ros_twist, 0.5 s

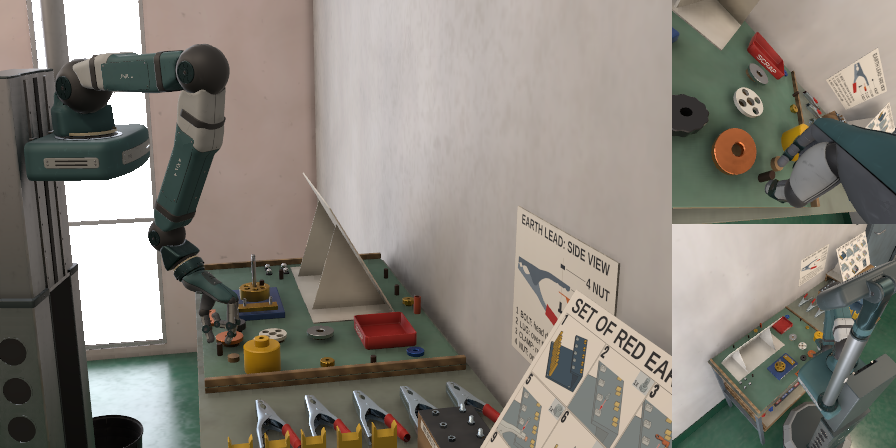R 354 -173 52, -1 -21 -98, 96 -29 5, 12, tips 15 28 124, 15 66 125, 6 44 74. Base. Camera 670 -1696 685, -5 97 -25, 100 5 -1

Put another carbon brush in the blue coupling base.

twist: {linear: {x: 0.001, y: 0.000, z: -0.014}, angular: {x: 0.00, y: 0.00, z: 0.00}}
gripper: {position: 0.005}
thumb: {thumb_x: 0.000, thumb_y: 0.012, thumb_z: 0.000}
index: {index_x: 0.000, index_y: -0.010, index_z: 0.000}
middle: {middle_x: 0.000, middle_y: 0.000, middle_z: 0.000}
cmd_vel: {linear: {x: 0.000, y: 0.000}, angular: {z: 0.000}}
